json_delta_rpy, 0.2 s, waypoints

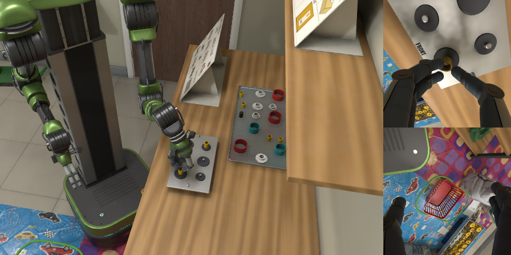R 173 -220 687, 34 0 -94, 94 0 34, 126, tips 0 -75 146, 12 74 147, -12 74 147. L 529 116 906, 1 0 -100, 96 28 1, 10, tips 0 15 146, 12 -13 147, -12 -12 147. Base. Camera 1244 -374 2012, -56 42 -72, 57 82 3

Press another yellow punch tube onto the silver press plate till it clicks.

{"right": {"position": {"x": 0.1, "y": 0.2, "z": 0.0}, "index": {"index_x": 0.0, "index_y": -0.1, "index_z": 0.0}, "middle": {"middle_x": 0.0, "middle_y": -0.1, "middle_z": 0.0}}, "left": {"position": {"x": -0.2, "y": 0.4, "z": -2.2}, "grip": 0.01, "thumb": {"thumb_x": 0.0, "thumb_y": -6.0, "thumb_z": 0.0}, "index": {"index_x": 0.0, "index_y": 6.0, "index_z": 0.0}, "middle": {"middle_x": 0.0, "middle_y": 6.0, "middle_z": 0.0}}, "base": {"forward": 0.1, "left": 0.0, "turn_left": 0.0}}
